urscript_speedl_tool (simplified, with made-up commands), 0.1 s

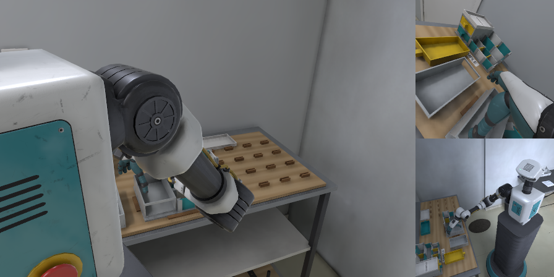R -220 579 840, -2 100 0, -70 -1 72, 96, tips 15 -22 118, 21 116 118, 4 117 119, -13 117 115, -28 111 97. Base. Camera 692, 2 44 90, 100 -3 0

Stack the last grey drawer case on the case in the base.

speedl(in_tool([0.039, 0.005, 0.004, 0.00, -0.01, 0.72]), a=5)
rq_move(0)
set_thumb([0.000, 0.000, 0.000])
set_index([0.000, 0.000, 0.000])
set_middle([0.000, 0.000, 0.000])
set_ring([0.000, 0.000, 0.000])
set_little([0.000, 0.000, 0.000])
set_base([0.000, 0.000, 0.00])
